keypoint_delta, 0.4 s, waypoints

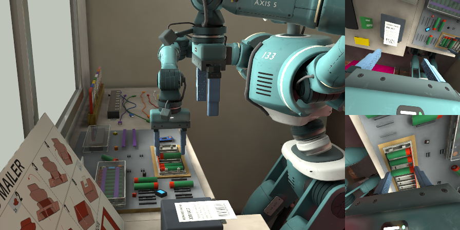R -8 421 1106, 0 100 0, -99 0 -10, 62. L 70 200 802, 0 100 0, -11 0 99, 110. Base. Camera 485, 0 27 96, 100 0 0

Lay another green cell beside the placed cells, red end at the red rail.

R500516500490500499510500501 L500500500
